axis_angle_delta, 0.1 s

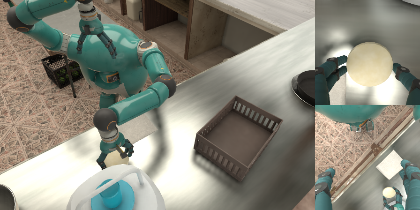R 298 59 296, 0 0 -100, 0 100 0, 126, tips 0 -75 146, 12 74 147, -12 74 147. L 626 206 50, -3 2 -100, 72 -69 -4, 88, tips 0 58 145, 12 -47 147, -12 -48 147. Camera 1063 427 816, -69 -11 -71, -15 99 0

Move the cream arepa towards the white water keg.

right position: 0.0 0.0 0.0
left position: -1.2 4.2 0.0; rotation: 0.02 0.02 1.00 1.5; gripper: 7.4; thumb: 0.0 -1.4 0.1; index: 0.0 0.9 0.0; middle: 0.0 0.9 0.0
